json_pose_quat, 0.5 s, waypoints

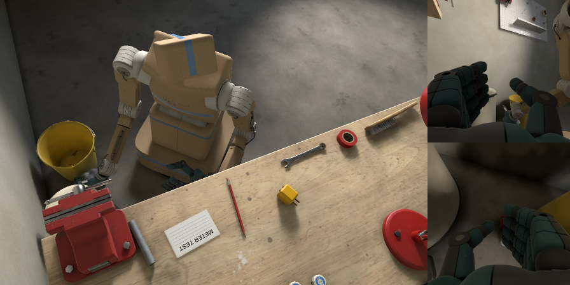R 522 -394 47, 38 -48 -79, -59 -79 19, 19, tips 0 -24 180, 43 21 183, 14 21 183, -14 21 183, -43 21 183. L 417 75 457, 31 -84 44, -94 -34 0, 50, tips 0 39 180, 43 -36 184, 14 -36 184, -14 -36 184, -43 -36 184. Camera 916 290 1707, -51 -7 -86, -34 93 13
{"right": {"position": [0.522, -0.394, 0.047], "rotation": [0.184, 0.907, -0.271, 0.264], "gripper": 0.019, "thumb": [0.000, -0.024, 0.180], "index": [0.043, 0.021, 0.183], "middle": [0.014, 0.021, 0.183], "ring": [-0.014, 0.021, 0.183], "little": [-0.043, 0.021, 0.183]}, "left": {"position": [0.417, 0.075, 0.457], "rotation": [0.486, 0.431, -0.303, 0.697], "gripper": 0.050, "thumb": [0.000, 0.039, 0.180], "index": [0.043, -0.036, 0.184], "middle": [0.014, -0.036, 0.184], "ring": [-0.014, -0.036, 0.184], "little": [-0.043, -0.036, 0.184]}}

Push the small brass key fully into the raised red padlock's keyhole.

{"right": {"position": [0.523, -0.394, 0.044], "gripper": 0.020}, "left": {"thumb": [0.000, 0.039, 0.181], "index": [0.043, -0.037, 0.184], "middle": [0.014, -0.037, 0.184], "ring": [-0.014, -0.037, 0.184], "little": [-0.043, -0.037, 0.184]}}
